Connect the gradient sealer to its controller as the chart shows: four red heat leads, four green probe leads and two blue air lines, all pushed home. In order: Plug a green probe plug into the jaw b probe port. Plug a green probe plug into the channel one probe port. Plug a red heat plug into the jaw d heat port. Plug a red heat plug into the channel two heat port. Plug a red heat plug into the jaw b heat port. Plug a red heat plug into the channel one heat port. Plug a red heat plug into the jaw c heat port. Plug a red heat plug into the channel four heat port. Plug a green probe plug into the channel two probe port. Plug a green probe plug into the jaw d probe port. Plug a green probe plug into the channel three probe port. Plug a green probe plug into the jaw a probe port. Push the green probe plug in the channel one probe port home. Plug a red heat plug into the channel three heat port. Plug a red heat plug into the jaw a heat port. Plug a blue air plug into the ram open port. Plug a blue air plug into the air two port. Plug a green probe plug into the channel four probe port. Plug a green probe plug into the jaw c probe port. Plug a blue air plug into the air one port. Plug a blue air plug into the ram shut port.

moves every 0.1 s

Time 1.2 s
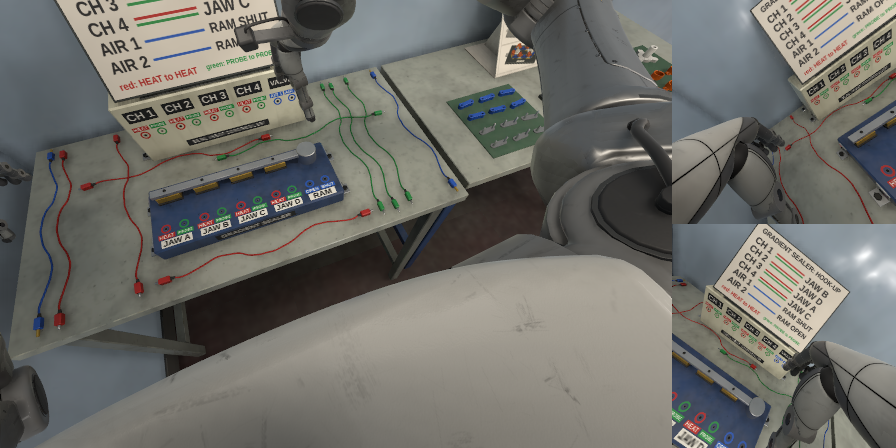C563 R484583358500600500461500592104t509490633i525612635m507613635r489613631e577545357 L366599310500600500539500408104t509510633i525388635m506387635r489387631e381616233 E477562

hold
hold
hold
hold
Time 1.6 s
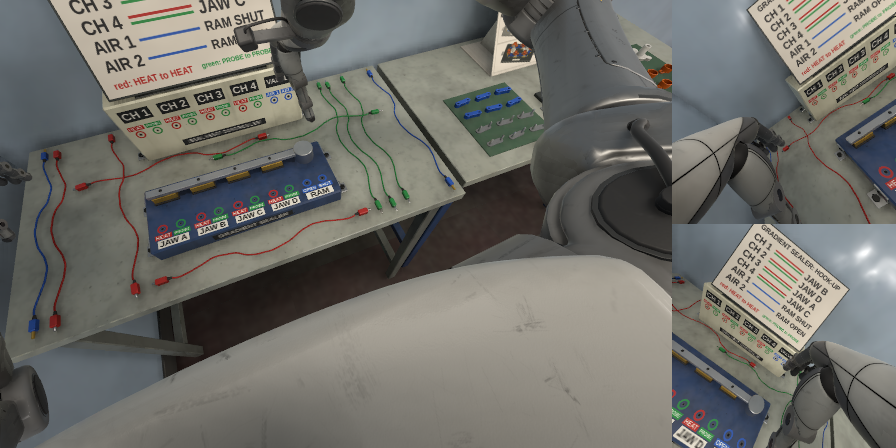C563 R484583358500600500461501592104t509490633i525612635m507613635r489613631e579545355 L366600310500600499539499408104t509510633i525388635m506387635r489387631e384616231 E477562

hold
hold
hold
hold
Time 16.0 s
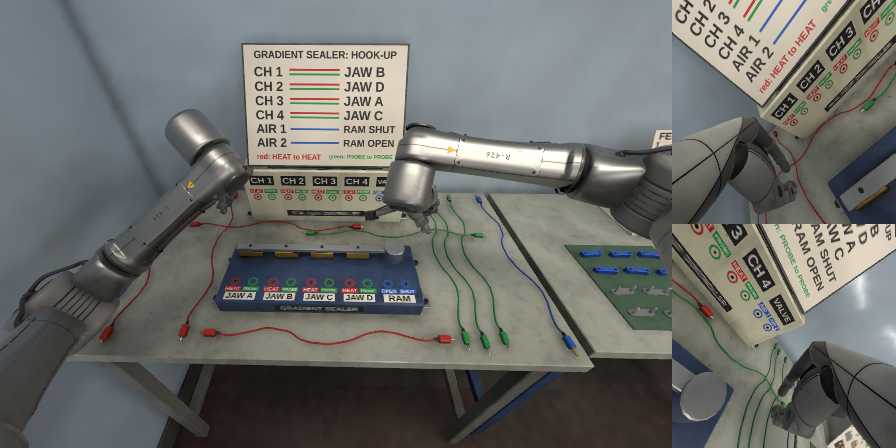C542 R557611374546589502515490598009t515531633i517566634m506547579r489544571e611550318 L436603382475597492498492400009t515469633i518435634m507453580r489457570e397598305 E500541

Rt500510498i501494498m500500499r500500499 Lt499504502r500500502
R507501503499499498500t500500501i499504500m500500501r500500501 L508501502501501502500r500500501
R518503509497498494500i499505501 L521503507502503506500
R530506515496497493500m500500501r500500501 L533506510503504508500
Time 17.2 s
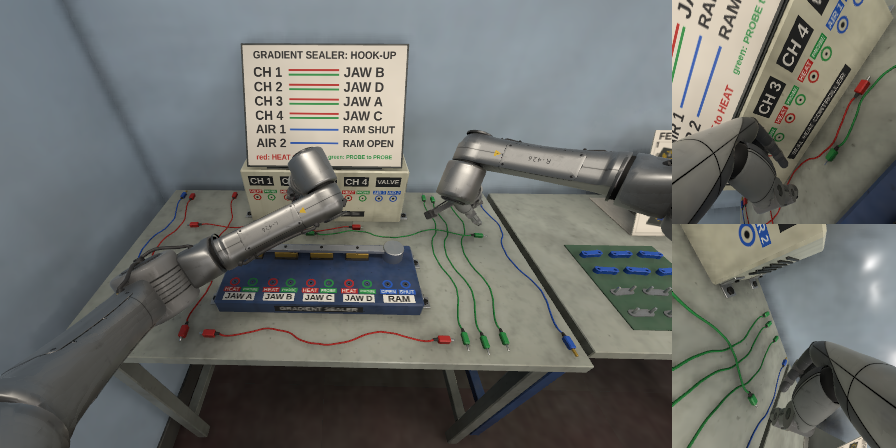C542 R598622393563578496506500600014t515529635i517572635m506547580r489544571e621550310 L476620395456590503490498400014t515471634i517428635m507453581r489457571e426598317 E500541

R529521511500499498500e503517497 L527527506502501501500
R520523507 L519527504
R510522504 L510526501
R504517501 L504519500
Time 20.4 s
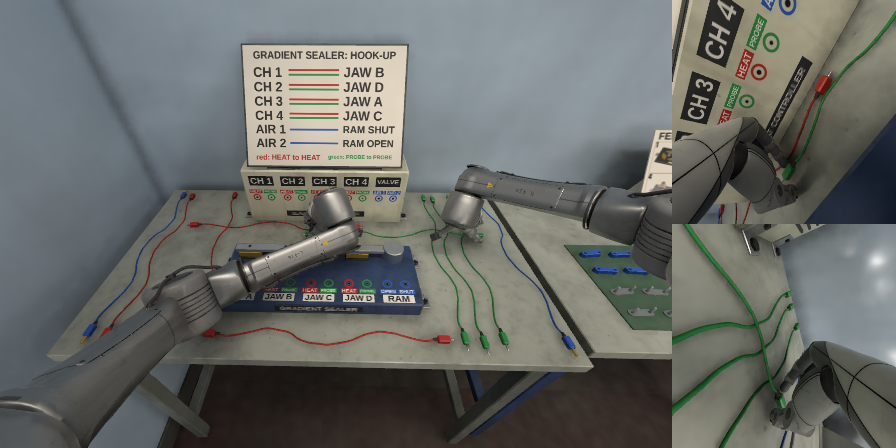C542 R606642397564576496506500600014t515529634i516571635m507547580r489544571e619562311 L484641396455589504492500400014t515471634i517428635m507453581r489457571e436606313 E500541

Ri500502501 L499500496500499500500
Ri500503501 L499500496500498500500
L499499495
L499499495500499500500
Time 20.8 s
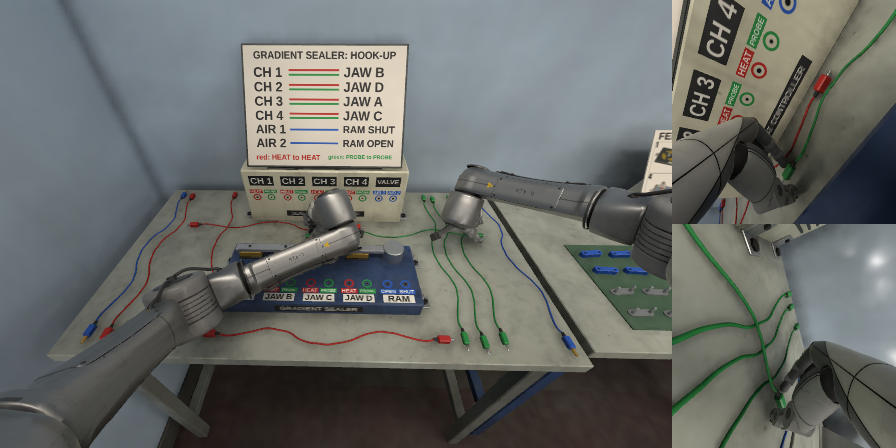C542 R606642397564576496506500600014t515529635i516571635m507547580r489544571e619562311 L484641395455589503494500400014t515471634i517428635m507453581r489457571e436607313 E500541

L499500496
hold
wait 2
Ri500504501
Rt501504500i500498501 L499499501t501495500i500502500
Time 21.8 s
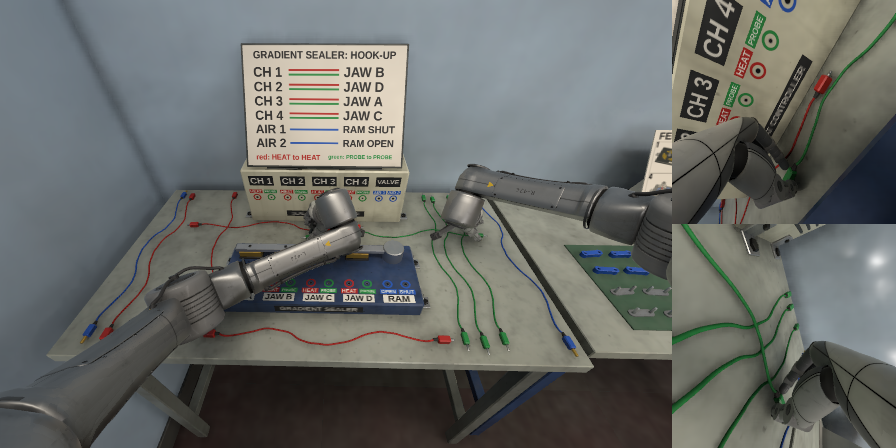C542 R606642397564577496506500600006t516536635i516568636m507547580r489544571e619562311 L484642396454589502495500400006t516465634i517432635m507453580r489457571e437606313 E500541

Rt501505500i501492499 Lt501495500i500504500
Rt501505500i501491499 Lt501496500i501504500
R499500498t500501500i501496499 Lt501495500i501504500
Rt502517493i504480492m500500499r500500498 Lt501491497i501508497m500500499
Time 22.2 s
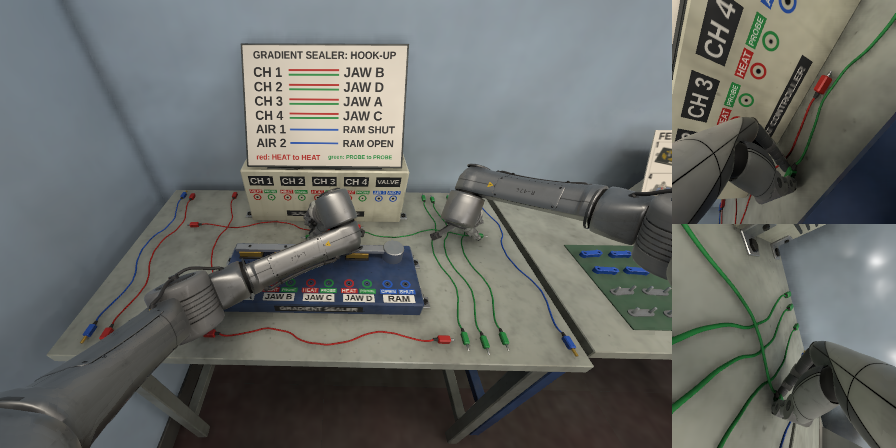C542 R606642397564576496506500600001t516538635i517564637m506547580r489544571e619562311 L484641396455589502495500400001t516462635i517436636m507453580r489457571e437606313 E500541

Rt504534483i507465481m500500496r500500497 Lt503475489i504525489m500500497r500500497
R498497498t507545473i510456471r500500497 L499496499t505462479i507537479m500500496
R496491497t506543475m500500497r500500497 L500489499t504469485i505529485r500500497e500493505
R493482497t505540478i508459475m500500497r500500497 L498480499500501500500t502478491i501523490m500500497r500500497
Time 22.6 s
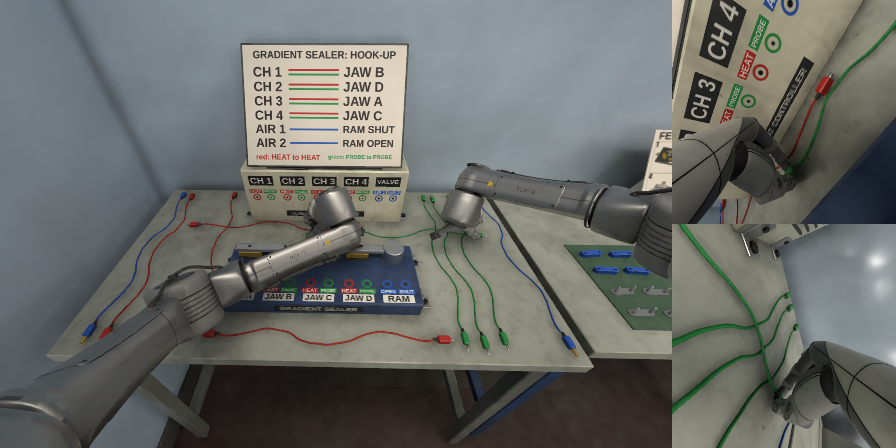C542 R605640397564576496506501600000t517542633i517563636m507547576r489544568e619561310 L484640395455589502495500400000t517459634i518437635m507453577r489457568e437605313 E500541

R487474495500499501500t503532485i507464481m500500497r500500497 L495470499500502500500t502482493i503519492m500500497r500500497
R479469492500499503500t502524490i505470487m500500497r500501497 L490462500500503500500t502482493m500500497r500500497
R471467489500499505500t502521492i505474489m500500497r500501497 L485456500499504501500t502481492i495519491m500500497r500499497
R466468487499499507500t503526489i505470486m500500497r500501497 L479453501499506502500t503479491i498522490m500500497r500499497
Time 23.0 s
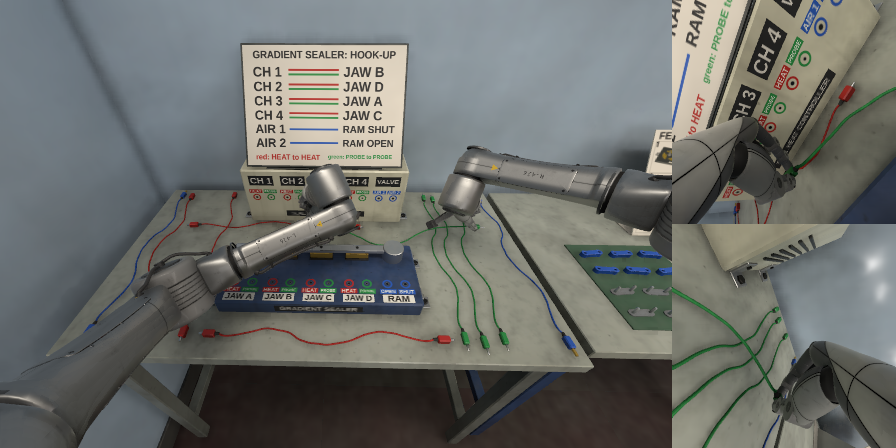C542 R597628394561579497504500600000t517540634i517562636m507547573r489545564e621555310 L480624396454589505490500401000t517459634i520437635m507453573r489456565e432600317 E500541

R463470485499498508500t504532485i507467483m500500497r500501497 L476453501499508502500t504474489i502526488m500500497r500499497e478477509
R462471484499498509500t505536481i508463479m500500497 L475454502498509502500t505469485i506529486m500500497e475475508
R460473482498498510500t506540478i509460476m500500497r500501498 L473455501498510502500t506465482i507532482m500500497r500499498
R458474482498497512500t506543475i510457472m500501498r500501499 L471456501498511502500t506461479i508536479m500499498
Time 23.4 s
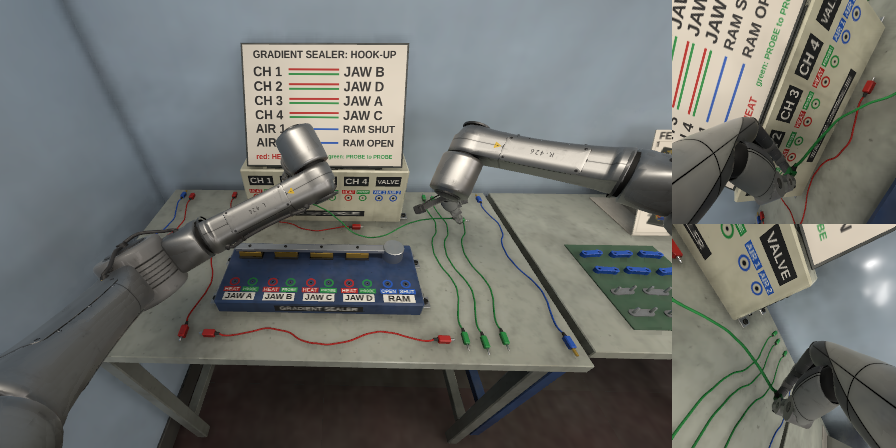C542 R580617387550587498501502600000t517541634i517562636m507548569r489546561e621549310 L470604397452587509476497403000t517459634i517438635m507453569r489455562e421590319 E500541

R457476481498496513500t506542475i510456472 L470457501498512502500t507458476i509539476m500499498r500498499
R457477481499496514500t506542475 L470459501498513502500t507458476
R457479481499496516500t505541476i510455471 L470461501498514502500t507459476
R458481481498496517500t505539477 L471465500498515503500t507459476i509540475
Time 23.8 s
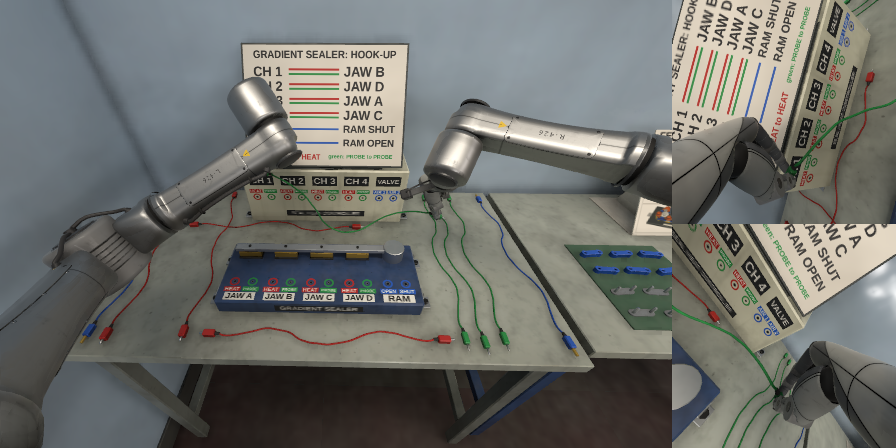C542 R561607380531595499494503600000t517543633i517564636m507549568r489546560e622546309 L457587398452586517457494410000t517459633i517438635m507451568r489453560e409580319 E500541

R460483482498496517500t505539478i511453470 L473468499498516503500t507459476
R463485483498496518500t505539478 L476472499497516503500t507459476
R466487484498495519500t505539478e504513498 L479477499497516503500t507459476
R470490486498495519500t505539478 L482482499497517503500t507460476
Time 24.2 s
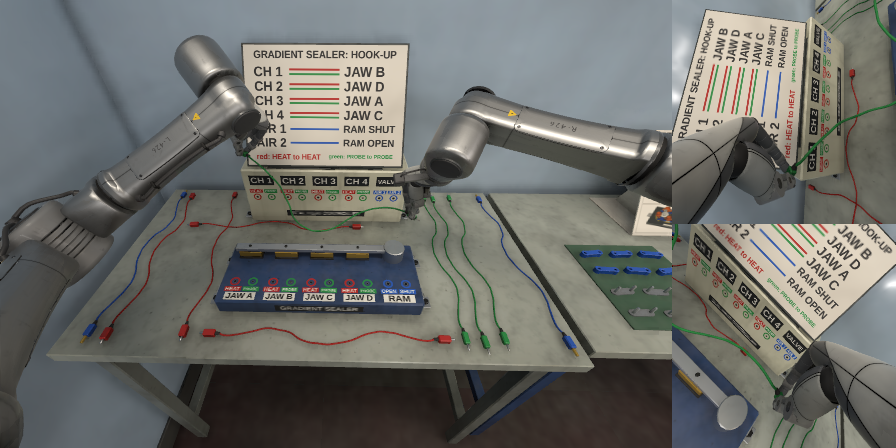C542 R544601372506600498487503599000t517543633i517564636m507549568r489546560e623548308 L447575399453584525437488423000t517458633i517437635m507452567r489453560e399572317 E500541

R473492488498495518500t505539478 L485485498498517502500t507460476
R475494489498496518500t505539478 L487489497498516502500t506460477
R477495489498496519500t505539478 L489493497497516503500t506460477
R476496489498496519500t505539478 L492498497497517503500t506460477
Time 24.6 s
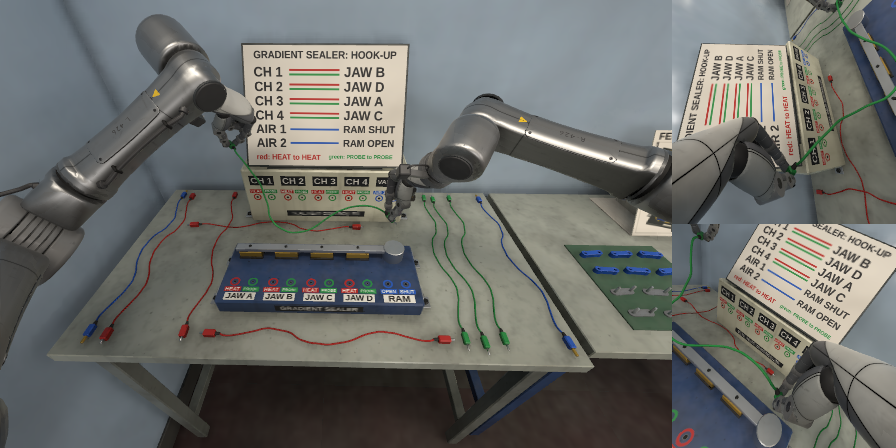C542 R532599368480598495479501598000t517543633i517564636m507549568r489546560e626554306 L441570399456583534420482442000t517458633i517437635m507452567r489453560e393568314 E500541

R472498488496496518500t505539478 L496503497497517503500t506460477
R466500486495497518500t505539478 L499510496497516504500t506460477
R461503485495497518500t505538478 L502517494496516504500t506460477
R457505484495497518500t505538478 L505526493496516503500t506460477
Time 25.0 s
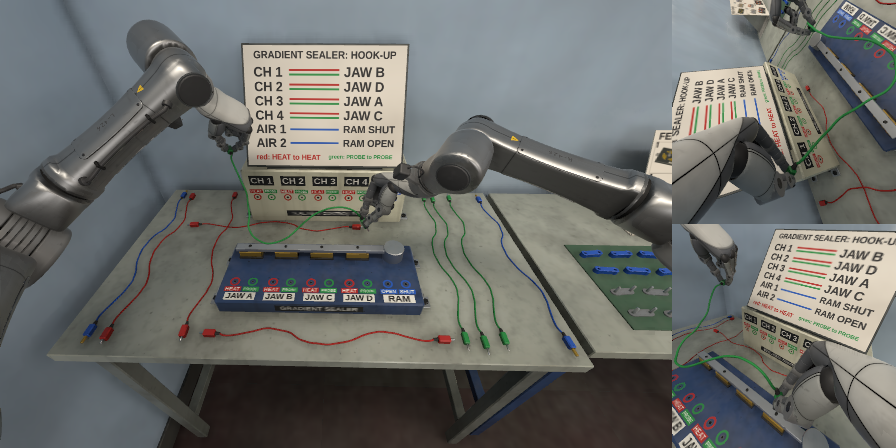C542 R517598362456589487474501597000t517543633i517564636m507549568r489546560e624563307 L441574398461583540410474465000t517458633i517437635m507452567r489453560e390568312 E500541

R455507483495498517500t505538478 L509533494496516503500t506460477
R455511482496498515500t505538478 L512538495497514503500t506460477
R455515482497498514500t505538478 L514543496497512503500t505466482i508535480r500500499
R457519484497498512500t505538478 L516545498497511502500t504473487i506529485
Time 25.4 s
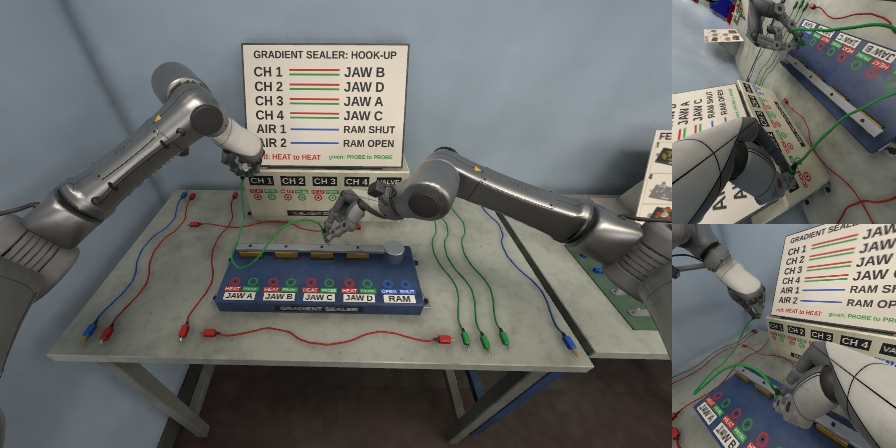C542 R499602355440577480471502596000t517543633i517564636m507549568r489546560e616576310 L445589396466583544406469485000t517458633i517437635m507452567r489453560e391575311 E500541

R460522485497498510500t504538478 L517547501498510502500t503480492i504522490m500499499r500499499
R465526486498499508500t504538478 L515546505499508502500t503482493i504519492
R472529488499499507500t504538478 L514542508499506501500t503479492i504521491
R480530491499500505500t504538478i511453469 L510533512499504500500t504474489i505525488m500501501r500501501
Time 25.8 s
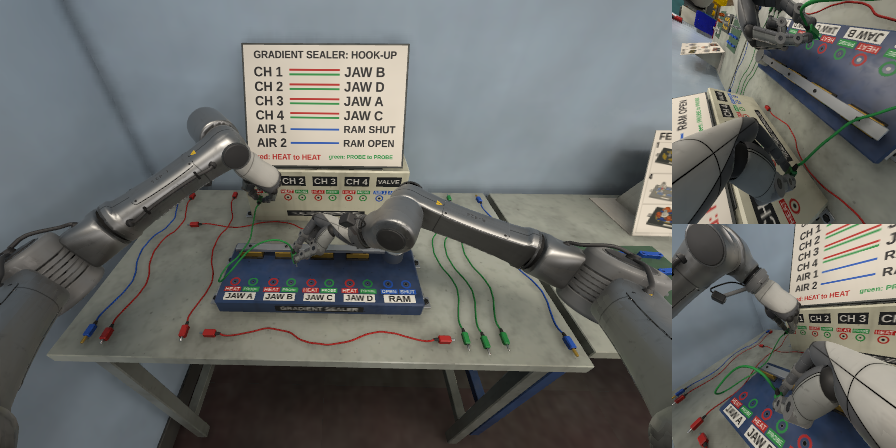C542 R481613349430567475467501595000t517543633i517564636m507549568r489546560e607590310 L453612398470584546406466500000t517460634i519438635m507451567r489452559e396583311 E500541

R489529494t504538478 L507525515500502500500t505470486i504530485
R495521497500500501500t504538478 L504515512t505466483i506533482
R499510498t504536481i510455473m500500499 L501505505t506462480i508536479
Rt502528486i508461479r500501499 L501499500501501500500t506463480
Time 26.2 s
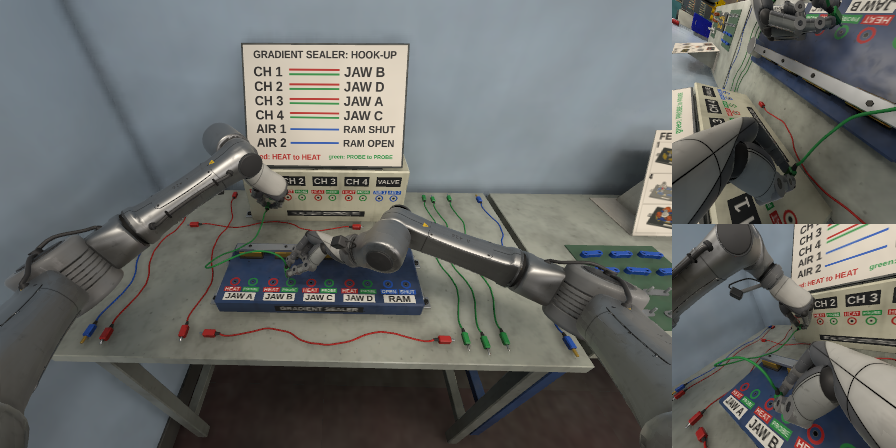C542 R477622347428565474467501594000t517543633i517564636m507549568r489546560e604596308 L454620403470584546406466502000t517459634i517438635m507452567r489453560e400586312 E500541

R500499498t500521491i506468485m500501498r500501498 L500498498t505470486i506529485m500499499r500499499
Rt500516494i505473489r500501499 Lt503478491i504522490m500499498r500499498
Rt500518494i504475490 Lt503481493i503519492m500499499r500499499
Rt501520492i504477490m500499501r500500501 Lt503481493i502519492
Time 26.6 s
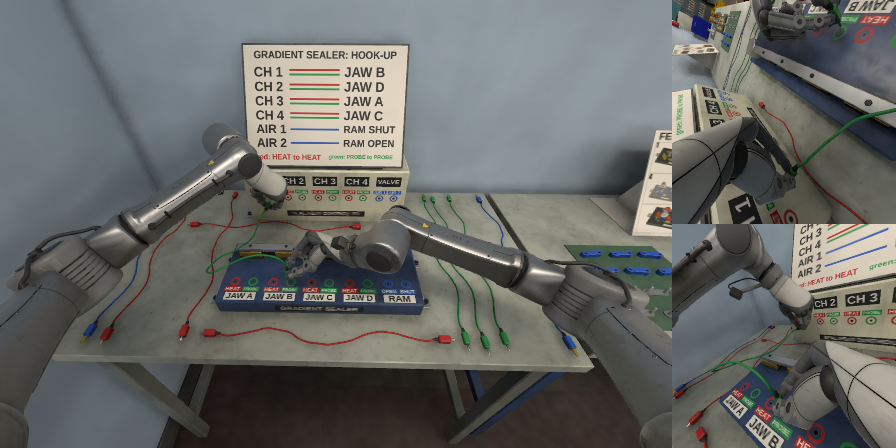C542 R477623348428565475467501595000t517539634i518561636m507550566r489547559e604596308 L454619404471584546406466502000t517460634i520438635m507451566r489453559e400586313 E500541

R502500499t501522492 L502499499t503481493m500500501r500500501
Rt501523491r500499501 L502498499
R501499499t501523492i503479491
Rt502523492
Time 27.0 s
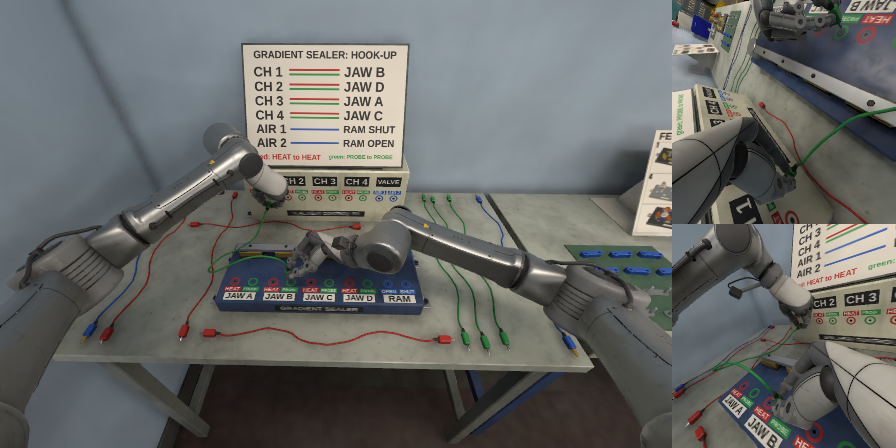C542 R478623348428565475467501595000t517538634i519560636m507549567r489547560e604596308 L455619404471584546406466502000t517460634i517438635m507451567r489453560e400586313 E500541

Rt502522492
Rt502522492i498478490
Rt502522492 L500499499
Rt503522492
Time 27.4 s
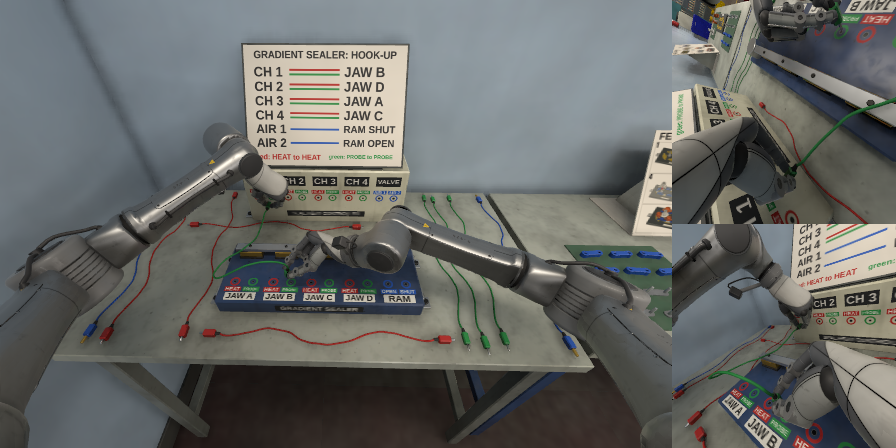C542 R478623348428565475467501595000t517539634i523560636m507549567r489547560e604596308 L455619404471584546406466502000t517460634i517438635m507451567r489453560e400586313 E500541

R500500499
R500502499 L501499501499500500500
R501503499501500501500 L501499503499501500500
R501504500 L501499504499502500500
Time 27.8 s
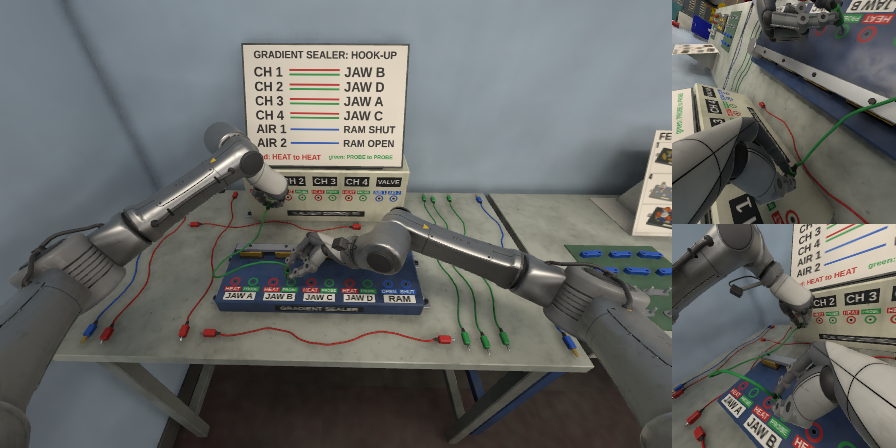C542 R478624348428564475467500595000t517539634i523560636m507549567r489547560e605597308 L455619405471584546406466503000t517460634i517438635m507451567r489453560e401585314 E500541

R501503499t505522491 L501498504
R500501499t506522491
Rt506522491
Rt507522491
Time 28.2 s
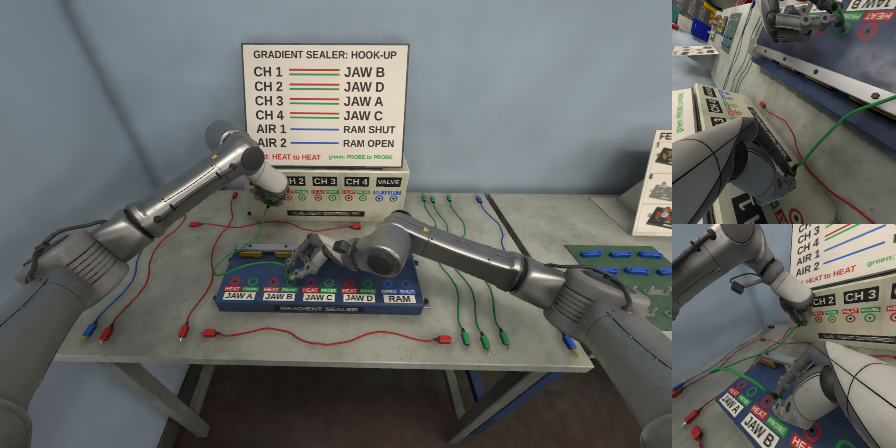C542 R478625348428564475467500595000t517539634i523561636m507549567r489547560e604597307 L455619406472584545406466505000t517460634i517438635m507451567r489453560e402584314 E500541

Rt507522491
Rt508522491
Rt508522491i499477489
R502499496t508522491 L501499499500501500500
R505499493t509522491i501478490
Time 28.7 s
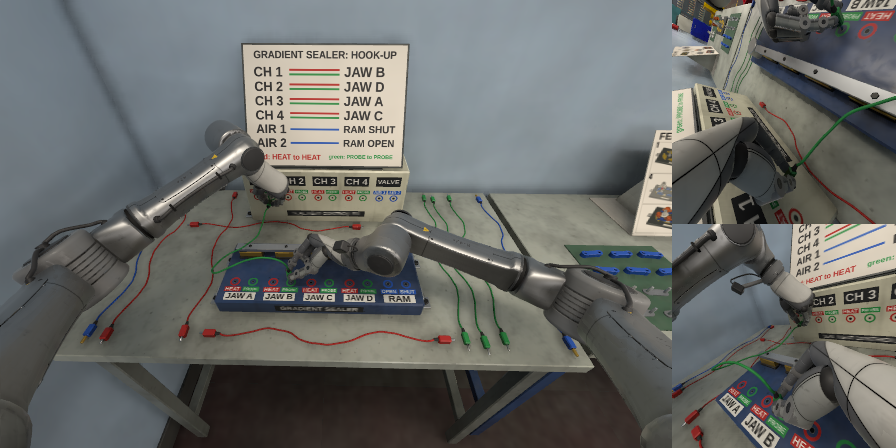C542 R478625348428564475467500595000t517539634i518561636m507549567r489547560e605597307 L455619406472584546406466505000t517460634i517438635m507451567r489453560e402584314 E500541

R505500494t509523491i504480491 L501499500
R502502497t509523491 L501499501
R500503499t509522492 L500499503
R498505499t509522491i503478490 L500500504
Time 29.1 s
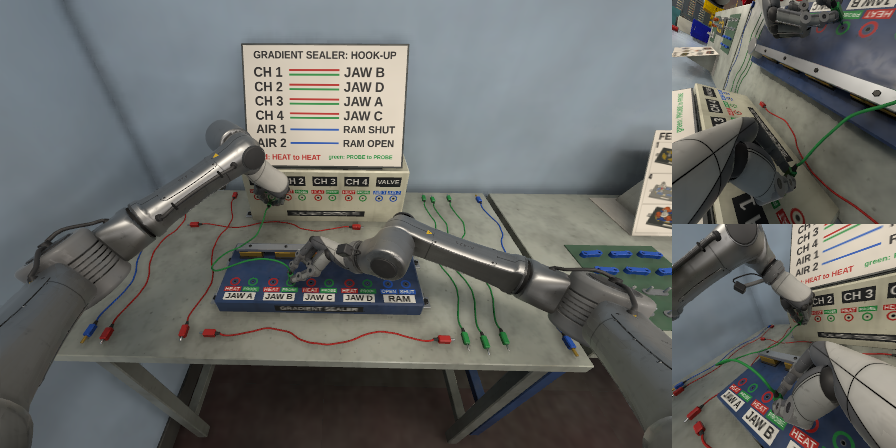C542 R479625347427564475467500595000t517540634i519562636m507549567r489547560e606598306 L455619407472584546406466505000t517460634i517438635m507451567r489453560e403584315 E500541

R497507500t509527488i503472487 L500500504
R496509502t510531486i505468484 L500500505
R496510502t510534483i506464480 L500500505
R497512501t505537480i508459476 L499500506t504479492r500501500
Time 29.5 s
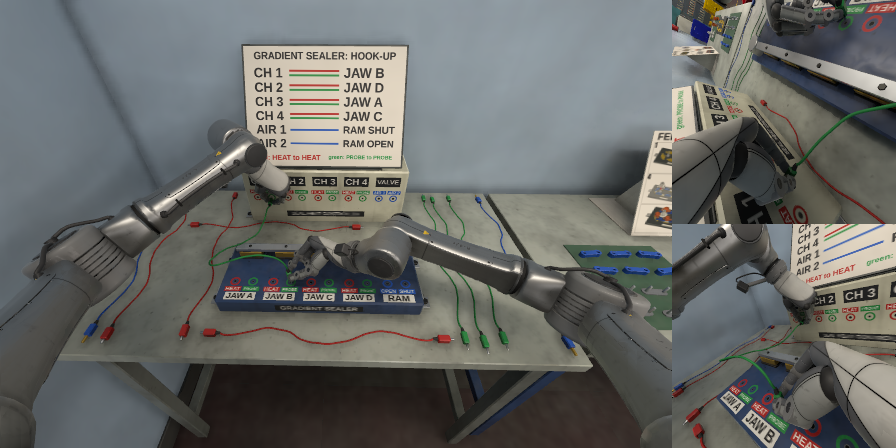C542 R478626348427564475467499595000t517542633i517563636m507549567r489547560e604598308 L455620409472585546406466505000t517460634i517438635m507451567r489453560e405583317 E500541

R499514500t505540477i510455472 L499500507t504475489i504524489m500500501
R500516499t505539478i510453471 L500500506t505470486i506528486
R500515498499502499500t504533480i511449470 L501500507500500502500t506466484i506532483
R500517499499504499500t504531481 L501501508501500504500t506463481i505536479
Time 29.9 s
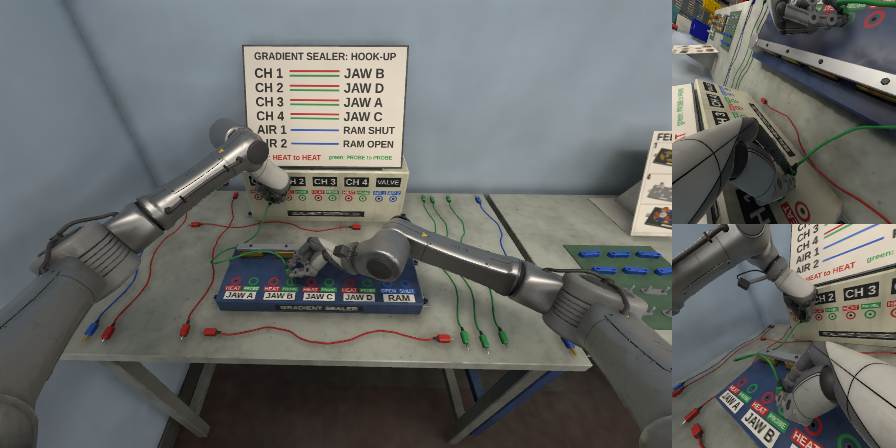C542 R477627349426563476468499595000t519552630i516572637m507549567r489547560e604600308 L455620412471584545406465506000t517459633i518438635m507451568r489454560e407582319 E500541

R500517500500502498500t504529481 L500500508501500502500t507459477i509539476
R500516501500498498500t503528482 L499500507500500498500t507459476i509540475
R499510503500497499500t503527483i512444469 L499500506500500497500t506459475
Rt503527484i512444470 L499500506t506459476
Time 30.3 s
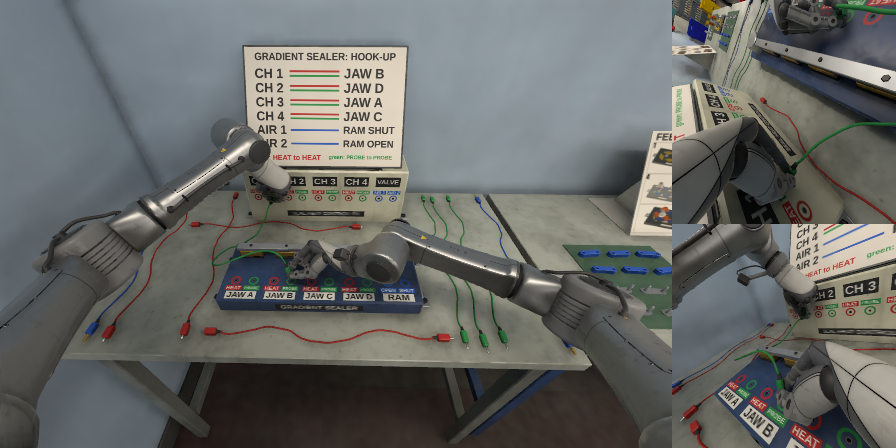C541 R477629349427564475467499595000t520554628i515573637m507549567r489547560e604600308 L455620413472584547407465506000t517458633i517438635m507451568r489454560e407582320 E500541

Rt503527484 Lt506459476
R500509502t503527484 Lt506459476
Rt503527483 Lt506459476
Rt503527483 Lt506459476
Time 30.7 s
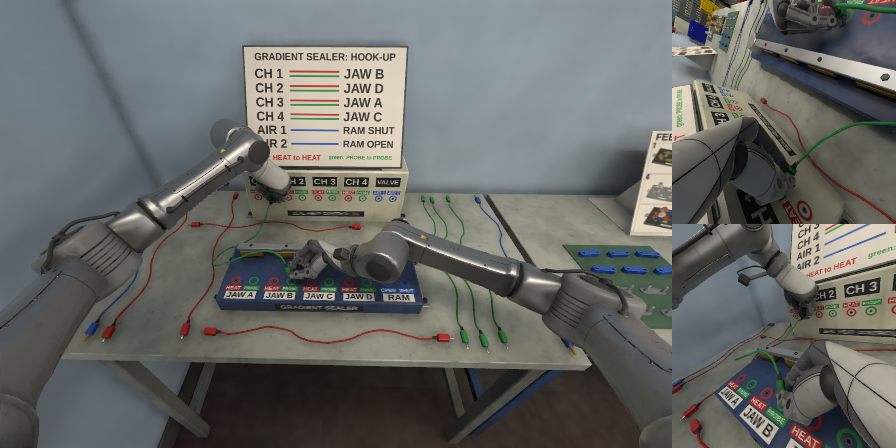C541 R477629349427564475467499594000t520554628i515573637m507549567r489547560e604599308 L455620413472584547407465506000t517458633i517437635m507451568r489454560e407583320 E500541

R500507502t503527483 Lt506459476
R500504502t503527483 Lt506459476
R500501502t503527483 Lt506459476
R500499502t503527483 Lt506459476
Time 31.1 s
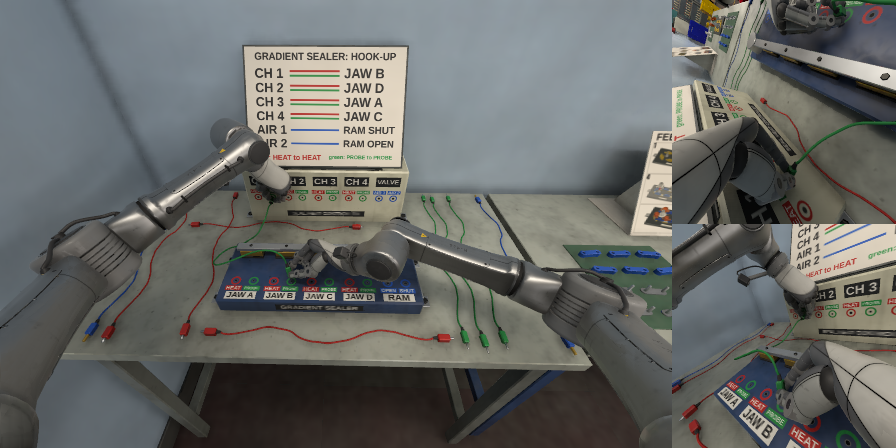C542 R478629349428564475467500595000t520554629i516573637m507549567r489547560e604599308 L456620413472584547407465507000t517458633i517437635m507451568r489454560e407582319 E500541

R500496501t503527483 Lt506459476
R501493501t503527483 Lt506459476
R501492500t502524486i511448474 Lt506459476
R501491500t501517491i509454480m500501499r500501499 Lt506459476
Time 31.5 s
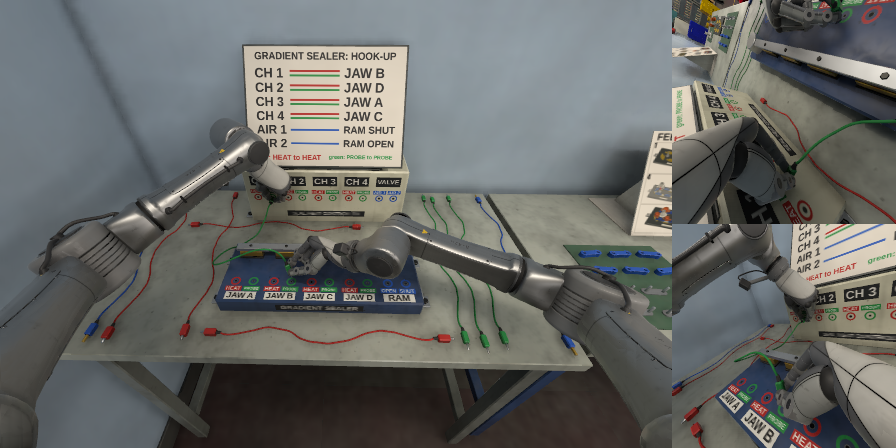C542 R478626349428565475467500595000t519553629i516573637m507549567r489547560e604598309 L456620412472584547407465507000t517458633i517437635m507451568r488454560e407583319 E500541

R500493500t500510496i507462487m500501498r500501498 Lt506459476
Rt500508497i506467490m500501499r500501499 Lt506459476
Rt501513494i505471490m500500501 Lt506459476
Rt502520491i504476491r500500501 Lt506459476
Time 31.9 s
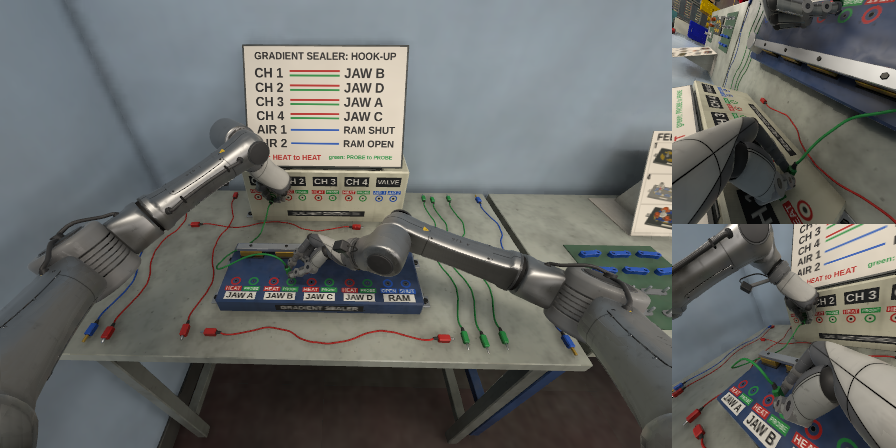C542 R478625349428565475467500595000t518544633i516566637m507549566r489547559e605597309 L456620412472584547407465507000t517458633i517437635m507451568r488454560e407583319 E500541

Rt503521491 Lt506459476
Rt503521491r500499501 Lt506459476
R501501501 Lt506459476
Lt506459476
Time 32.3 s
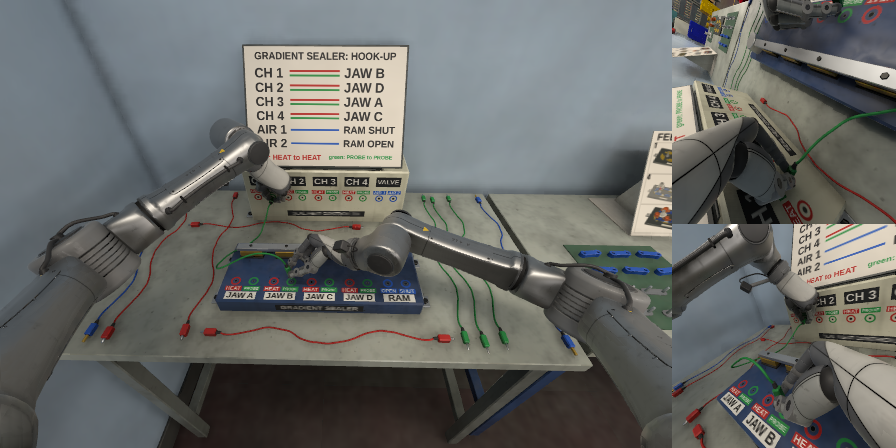C542 R478625349428565475467500595000t518545632i516567637m507549567r489547560e605597309 L456620412472584547407465507000t517458633i517437635m507451568r488454560e407583319 E500541

Lt506459476
Rt503521490i504477492 Lt506459476
Lt506459476
Lt506459476
L500500505t506459476
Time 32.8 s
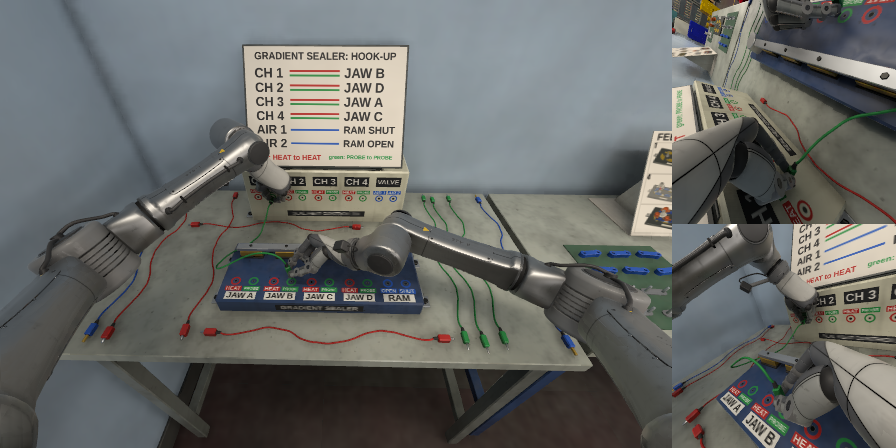C542 R478625349428564475467500595000t518546632i516567637m507549567r489547560e605597309 L456620412472584547407465507000t517458633i517437635m507451568r488454560e407583319 E500541

L500499502t506459476
L500499499t506459476
R500500500 L500499497t506459476
L500499497t506459476
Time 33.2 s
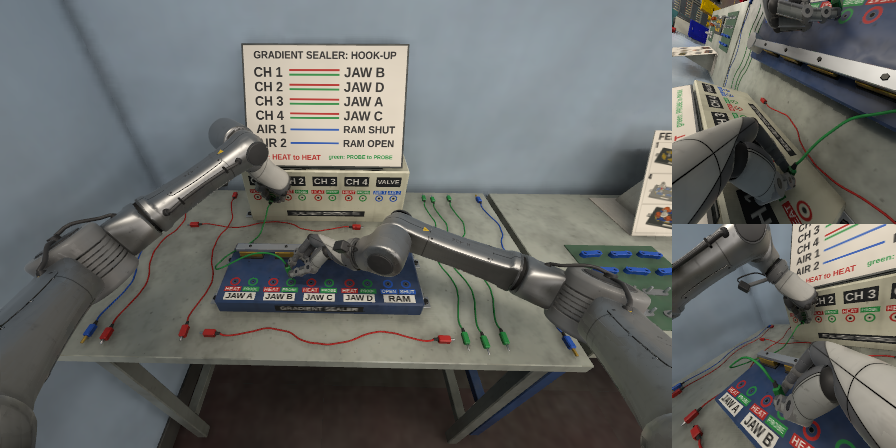C542 R478625348428564475467500595000t518546632i516568637m507549567r489547560e605597308 L455620411472584547406465506000t517458633i517437635m507451568r489454560e406583317 E500541

Lt506459476
L501498497t506459476
Lt506459476
Rt505521490 Lt506459476
Lt506459476
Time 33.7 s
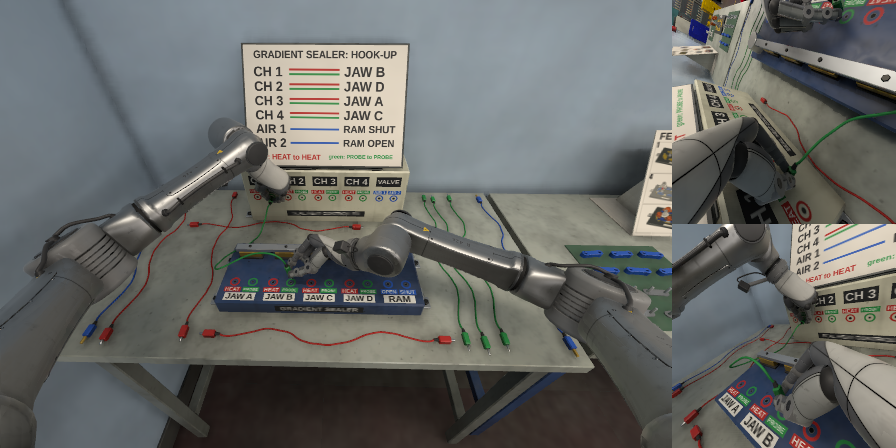C542 R478625348428564475467500595000t518546632i516568637m507549567r489547560e605597307 L455619410472584547406465506000t517458633i517437635m507451568r489454560e405583316 E500541

Lt504468484i507532483
L500499499t501488496i502512496
L500499501t500501500i500499500
Rt506521490i504477492
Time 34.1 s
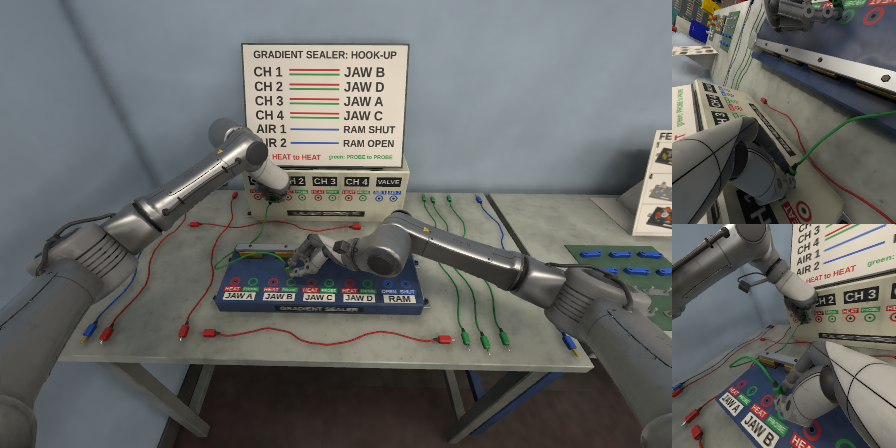C542 R478625348428564475467500595000t518547632i516568637m507549567r489547560e605597307 L455620411472584547406465506000t517460634i517437635m507451568r489454560e406583317 E500541

Rt506521490 Li500499500
Rt506521490 Lt500500499
Rt506520490 Lt500502499i500498499
Rt506520490i504476492 Lt499508500i499493500m500502503r500502503
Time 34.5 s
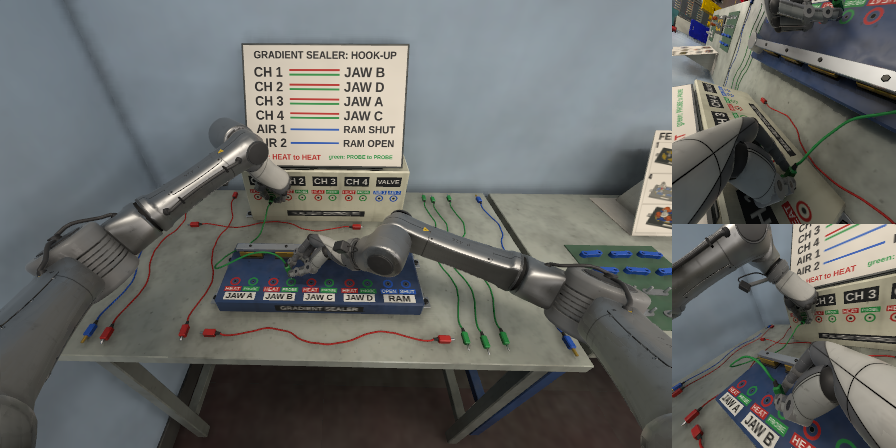C542 R478625348428564475467500595000t518547631i516569637m507549567r489547560e605597308 L455620411472584547406465506003t517462633i517435635m507451568r489454560e406583317 E500541

Rt506520490m500499501 L500498500t498511500i499490500m500501503r500502505
R500497499t506519491 L501495497t498508501i499493501m500501507r500502510
R501494500t506519491 L502492492499499500500t500503501i500498501m500501504r501501510
R502490501t506519491 L501486487i500502500m500503505
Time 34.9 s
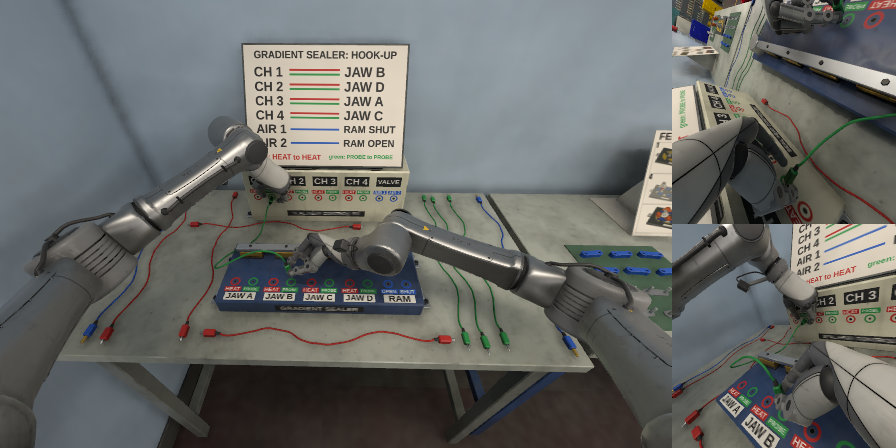C542 R478624348428564475467500595000t518548631i517569637m507548568r489547560e605596308 L456618410472584546406466506016t515472634i516426636m507453574r489457569e405582316 E500541

R502486503499500499500t506519491 L499480484m500502504r500500504
R504481507498500497500t506519491 L497473482r500500501
R506477512498501495500t506519491 L495467482
R508474516497501493500t506519491 L493462484499499500500m500499502r500500499
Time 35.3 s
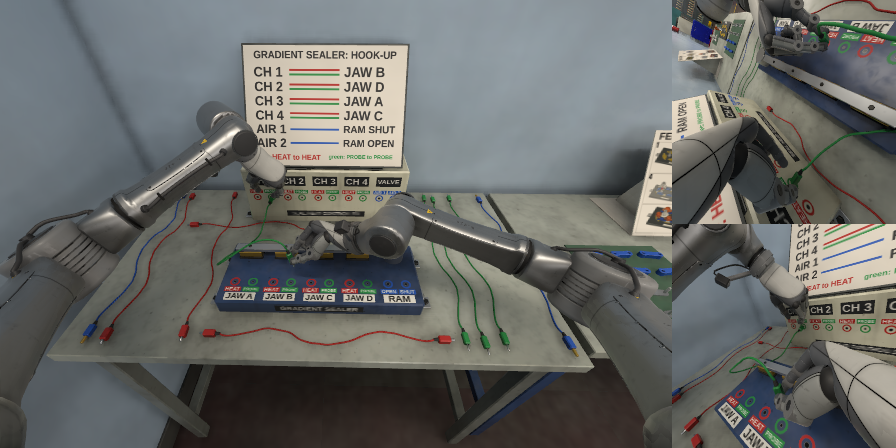C542 R480617352430567474468503595000t518548631i517569637m507548568r489547560e605590311 L455607403472584546406466505014t515471634i516428635m507455577r489457572e399579315 E500541

R510472519496501491500t507522489i504473491 L491460487
R512472522495501489500t507522489 L490460490498499500500
R513473523494501488500t506519491i503475492 L489461492m499499501
R513475522494501487500t507523488i504470489 L490465495498498501500m499499501
